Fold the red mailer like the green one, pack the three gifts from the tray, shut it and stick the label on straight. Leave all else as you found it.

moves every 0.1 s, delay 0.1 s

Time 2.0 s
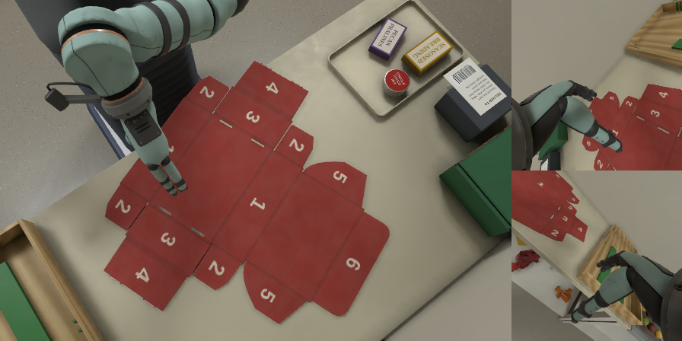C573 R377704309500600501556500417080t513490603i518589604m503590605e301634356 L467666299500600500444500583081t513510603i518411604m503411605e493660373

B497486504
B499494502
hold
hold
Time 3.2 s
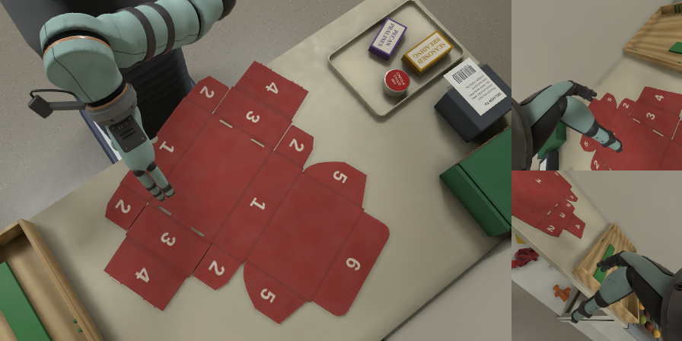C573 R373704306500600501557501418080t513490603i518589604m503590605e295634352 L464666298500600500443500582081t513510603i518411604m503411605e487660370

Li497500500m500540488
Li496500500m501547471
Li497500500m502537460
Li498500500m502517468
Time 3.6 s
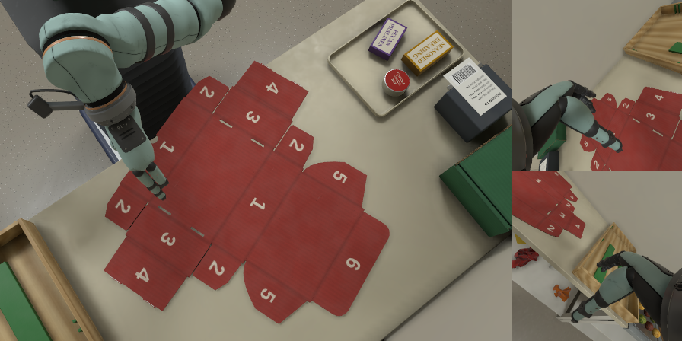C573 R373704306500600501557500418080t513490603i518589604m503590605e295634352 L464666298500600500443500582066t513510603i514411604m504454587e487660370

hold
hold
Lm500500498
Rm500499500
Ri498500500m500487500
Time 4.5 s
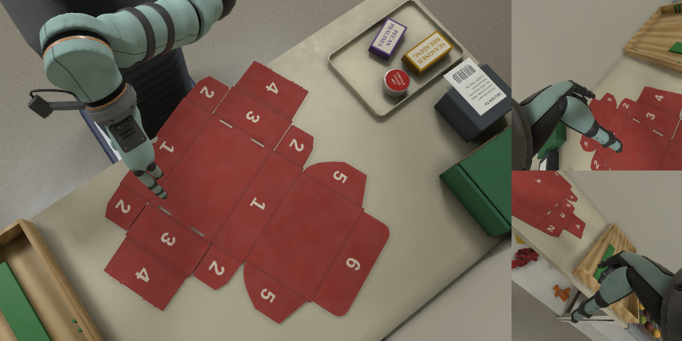C573 R373704306500600501557501418065t513490603i514589604m504546587e295634352 L464666298500600500443500582061t513511603i513411604m505463562e487660370

hold
hold
Rm500500498
R510500494500498500500e508499484 L508504510e512503504
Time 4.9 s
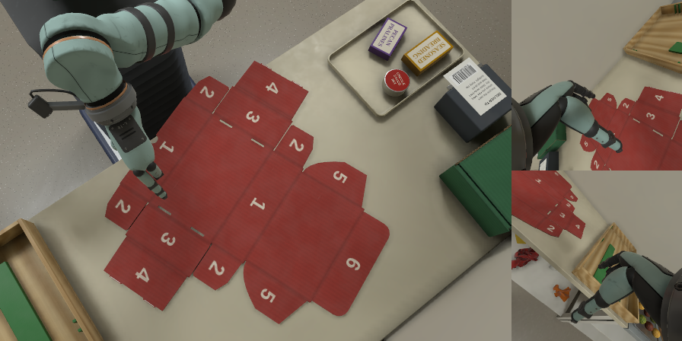C573 R373704306500600501557501418060t513490603i513589604m505536563e295634352 L464666298500600500443500582061t513511603i513411604m505463562e487660370

R529503480501493501500e525493458 L522514524501500501500e535508516
R543503475501490502500e541482445 L533523533502499502500e546513524
R547501481501490502500 L537526536502499502500e543518529
R546500485500490502500 L537525537503500502500e542514532
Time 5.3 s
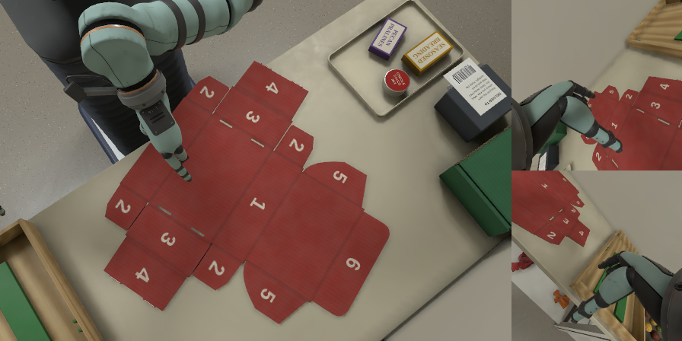C573 R386705298498600502565503424061t513489603i513589604m505537562e305630337 L474674307499600501442498582061t513511603i513411604m505463562e500664377

R544500484500489501500 L534523538e538513535
R543502482501489501500 L533524538503499501500e530519536
R544502480501489501500 L533524537503499502500e525523538
R545503479501489501500 L535525537503499502500e521524541
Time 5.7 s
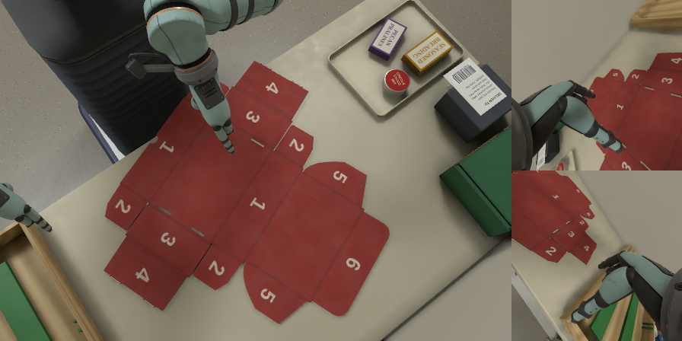C573 R405707289494600503576506436061t513489603i513589604m505537562e332615321 L489685323497600504442495581061t513511603i513411604m505463562e516672392

R546502478500489501500e555500486 L536525537e518523543
R544501480500490501500e530523484 L535524536502499501500e514522545
R527500489500494500500e510525488 L534525536503499501500e510521545
R508499497500498499500 L525518528502499501500
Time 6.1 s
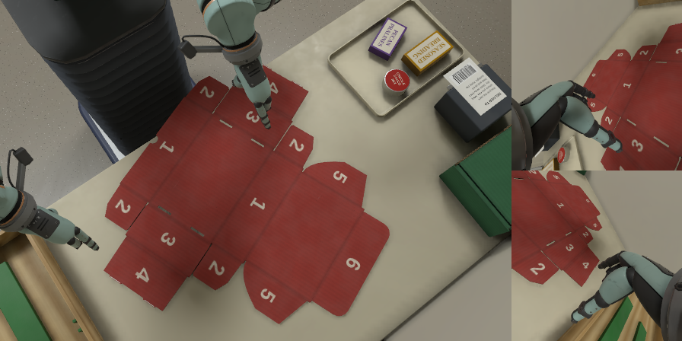C573 R424708280491600504585509448061t513489603i513589604m505537562e354616314 L506697338494600507441491581061t513511603i513411604m505463562e525682411

L510507514
R498498501 L501500504
hold
hold
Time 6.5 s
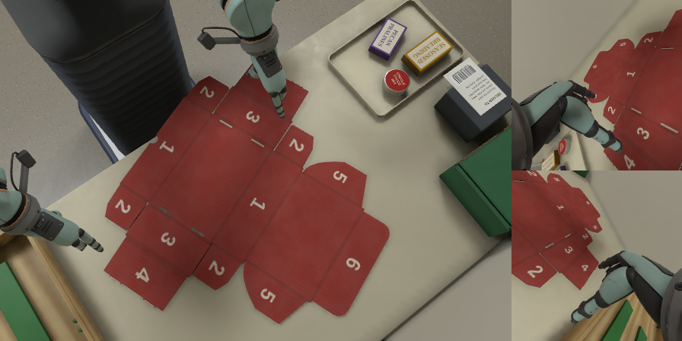C573 R425708279492600503586508449061t513489603i513589604m505537562e354619313 L510700344494599508441490580061t513511603i513411604m505463562e527686421

hold
hold
R499497503 L499497502
hold
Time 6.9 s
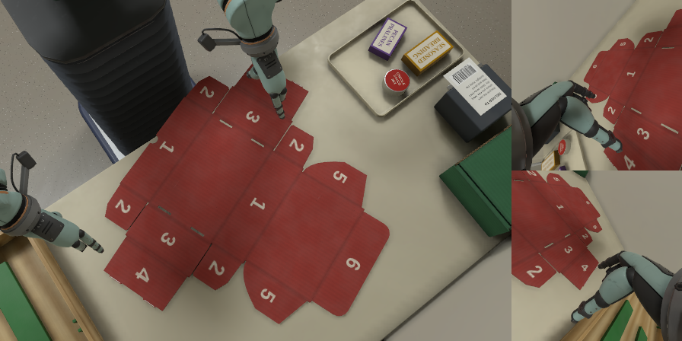C573 R425708279492600503586508449061t513489603i513589604m505537562e354619313 L510700344494599508441490580061t513511603i513411604m505463562e527686421

hold
L500498501
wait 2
R498497500500501499500
R494492496500504498500
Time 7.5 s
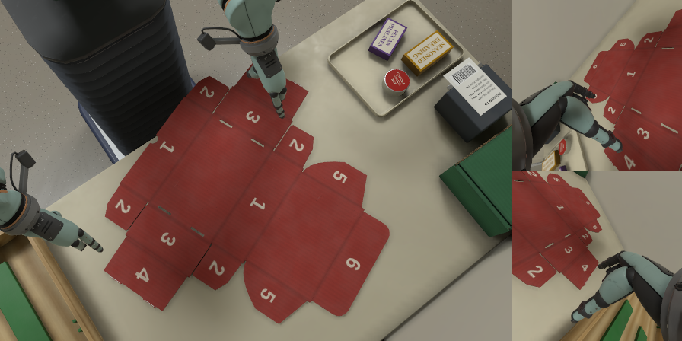C573 R425708279492600503586508449061t513489603i513589604m505537562e353618313 L510700344494599508441490580061t513511603i513411604m505463562e527686420

R487486490501508497500
R480481484502512495500e481494506
R473476480503516492500e474493509
R467471479504520489500e467494512
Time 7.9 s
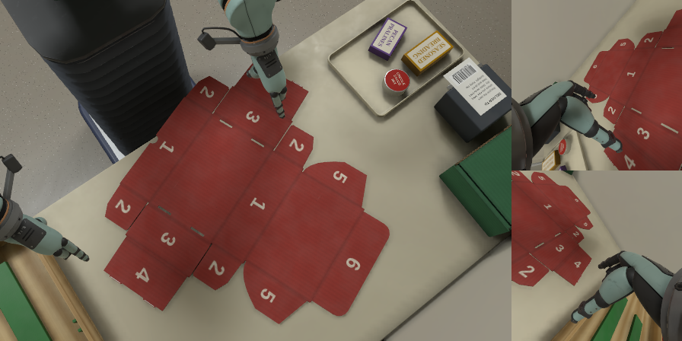C573 R420703275498600506579505439061t513489603i513589604m505537562e347617315 L510700344494599508441490580061t513511603i513411604m505463562e527686420

R462469479506524486500e461497515
R458469480508526482500e456503518
R455471483510527478500e451510522
R456476487513528474500e451520523
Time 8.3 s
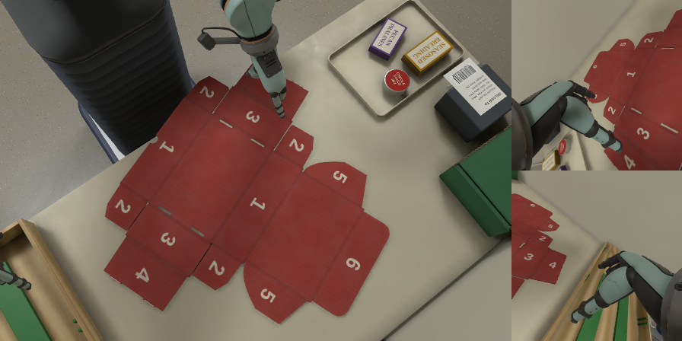C573 R404690266523597511554497416061t513489603i513589604m505537562e329616322 L510700344494599508441490580061t513511603i513411604m505463562e527686420

R460482493517528470500
R467489498520527466500e456541524
R477497502523524462500e463553522
R489505504521517463500e473564518
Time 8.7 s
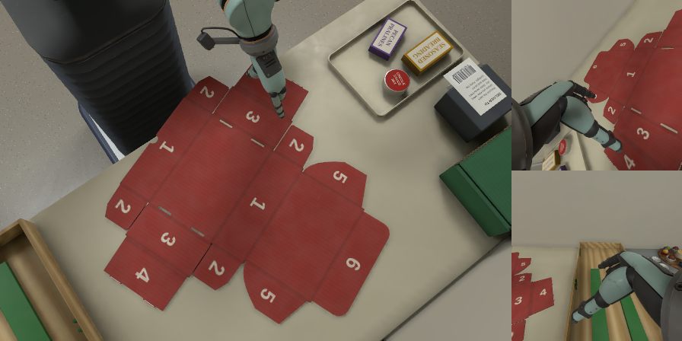C573 R387682262568572512513505401061t513489603i513589604m505537562e308629333 L510700344494599508441490580061t513511603i513411604m505463562e527686420

R494512495508505479500e489567507 Le499501499
R499520485493493500500e506564494
R508529483486486512500e520557483
R522534485486483515500e531552477
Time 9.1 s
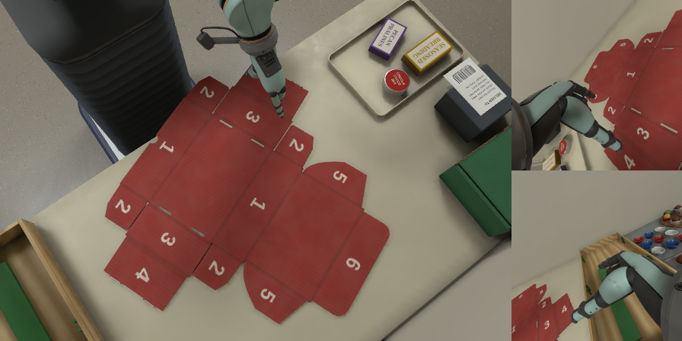C573 R384687259588545513507515401061t513489603i513589604m505537562e302658337 L510700344494599508441490580061t513511603i513411604m505463562e527686420

R536534488486480515500e541546472
R549532493486477516500e550538469
R559527498487475517500e558529468
R565520503486473517500e563519469
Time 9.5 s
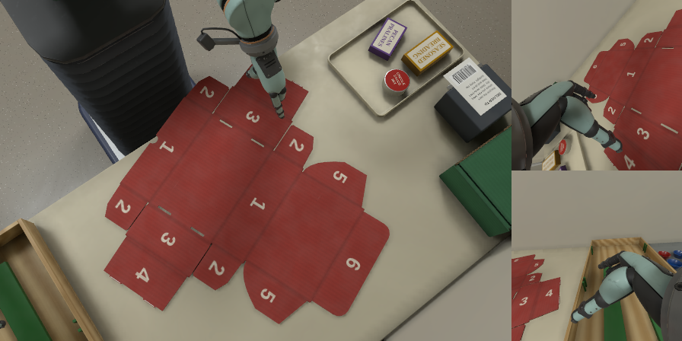C573 R399704253569568527536500407061t513489603i513589604m505537562e320679325 L510700343494599508441490580061t513511603i513411604m505463562e527686420

R568512508485472517500e565509471
R567504511485473517500e566501475
R563497512485474517500e564494479
R557491513484475516500e561488483
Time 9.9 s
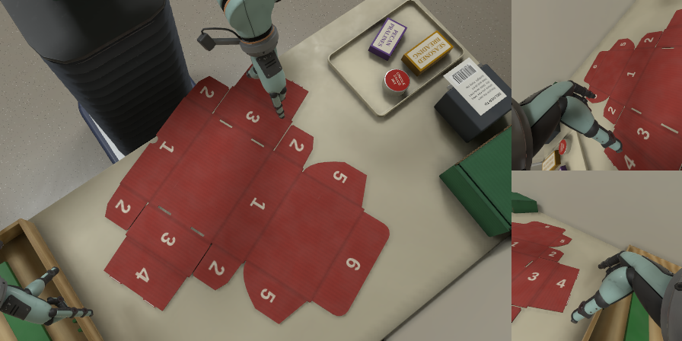C573 R427712255535588533572497431061t513489603i513589604m505537562e348684312 L510700344494599508441490580061t513511603i513411604m505463562e527686420

R549487514484476515500e555485488
R541484513485479514500e549483492
R534484511487483512500e543483495
R527485510489486510500e535485498
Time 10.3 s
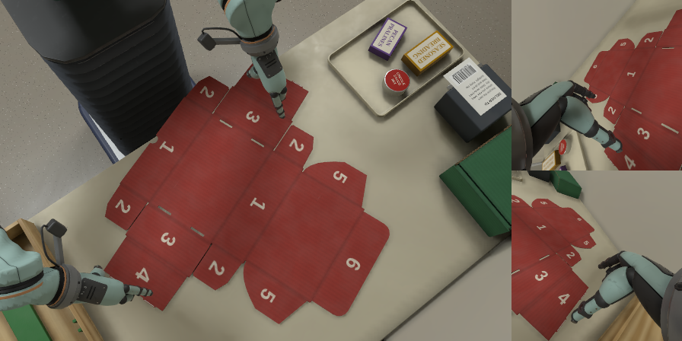C573 R449709260502598518592505462061t513489603i513589604m505537562e371678306 L510700344494599508441490580061t513511603i513411604m505463562e527686420

R519487508492489508500e527488500
R512490505494493505500
R505493503497497503500
R501497502499499501500
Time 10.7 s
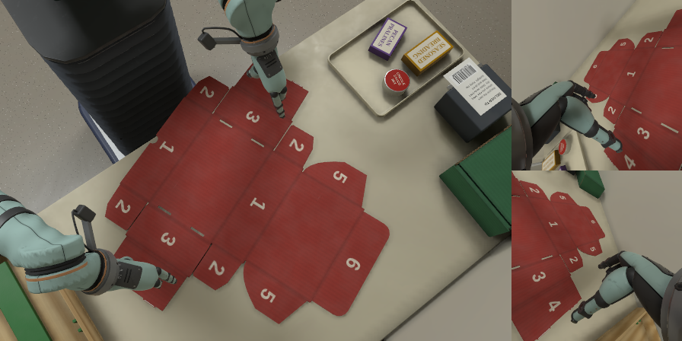C573 R458704262487599504596513477061t513489603i513589604m505537562e383673305 L510700344494599508441490580061t513511603i513411604m505463562e527686420

hold
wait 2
R499498501
hold
R498498501
